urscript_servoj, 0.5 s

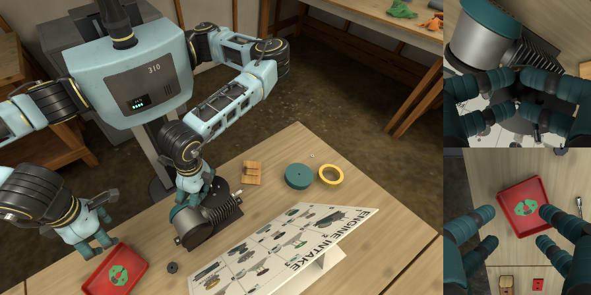R joints 119 67 -108 118 104 -92 49, 411 -266 216, 0 0 -100, 100 0 0, 41, tips 18 -29 131, 19 29 131, -19 28 131, -19 -29 131. L joints 101 12 -95 92 100 -87 20, 429 -26 179, 0 1 -100, -52 85 0, 3, tips 19 10 109, 19 -9 109, -19 -9 109, -19 9 109. Torso joints 653. Base. Camera 706 -87 723, -54 28 -79, 54 84 -7
servoj([2.0808, 1.1705, -1.8896, 2.0595, 1.8128, -1.6129, 0.8638]) # right
rq_move(160) # right
set_thumb([0.018, -0.029, 0.131]) # right
set_index([0.019, 0.029, 0.131]) # right
set_middle([-0.019, 0.028, 0.131]) # right
set_ring([-0.019, -0.029, 0.131]) # right
servoj([1.7598, 0.2143, -1.6547, 1.6014, 1.7483, -1.5267, 0.3558]) # left
rq_move(248) # left
set_thumb([0.019, 0.010, 0.109]) # left
set_index([0.019, -0.009, 0.109]) # left
set_middle([-0.019, -0.009, 0.109]) # left
set_ring([-0.019, 0.009, 0.109]) # left
set_torso([0.653])
set_base([0.000, 0.000, 0.0000])

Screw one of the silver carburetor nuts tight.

servoj([2.0797, 1.1697, -1.8903, 2.0595, 1.8117, -1.6115, 0.8642]) # right
set_middle([-0.019, 0.029, 0.131]) # right
servoj([1.8032, 0.1609, -1.7208, 1.4916, 1.8037, -1.4800, 1.5001]) # left
rq_move(238) # left
set_thumb([0.019, 0.012, 0.109]) # left
set_index([0.019, -0.012, 0.109]) # left
set_middle([-0.019, -0.012, 0.109]) # left
set_ring([-0.019, 0.012, 0.109]) # left
set_base([0.000, 0.000, 0.0001])
